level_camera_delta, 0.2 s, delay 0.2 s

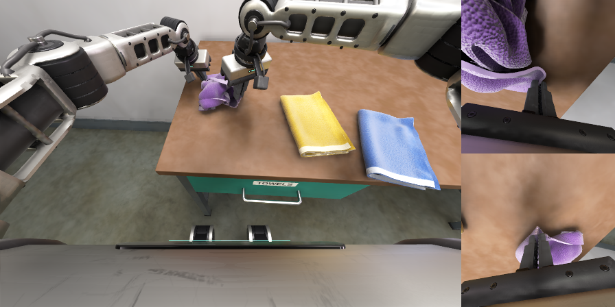R 24 296 397, -13 96 23, -88 0 -48, 4. L -109 361 589, 20 87 44, -97 12 21, 3. Base. Head 0 58. Camera 1179, 0 85 53, 100 0 0

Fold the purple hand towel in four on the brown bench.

R500495501500499500502 L500484497499499500497 B500500500 E500500
